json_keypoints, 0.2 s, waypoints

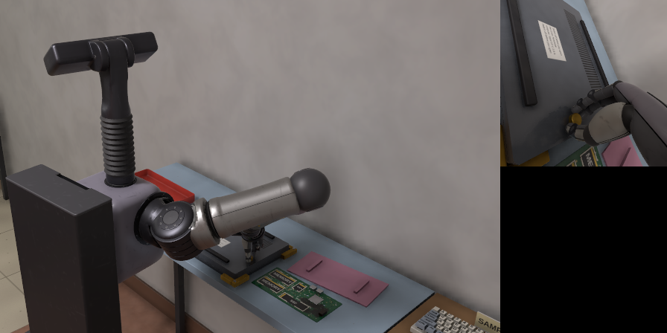R 419 -75 43, 0 0 -100, 88 47 0, 13, tips 13 26 104, 21 51 106, 5 52 106, -8 34 56. Base. Camera -711 -957 991, 71 56 -43, 63 -78 3
{"arm": {"points": [419.2, -75.2, 162.8, 404.2, -82.6, 42.8, 433.4, -67.0, 42.7], "thumb": [13.1, 25.5, 104.4], "index": [20.5, 50.9, 105.7], "middle": [5.4, 51.6, 105.8], "ring": [-8.1, 33.9, 55.7]}, "base": [0.0, 0.0, 0.000]}

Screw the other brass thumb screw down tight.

{"arm": {"points": [418.5, -75.3, 162.0, 403.4, -74.2, 42.0, 433.0, -75.1, 42.0], "thumb": [13.1, 28.9, 104.3], "index": [19.5, 49.5, 105.1], "middle": [5.4, 50.7, 105.2], "ring": [-8.1, 34.0, 55.7]}}
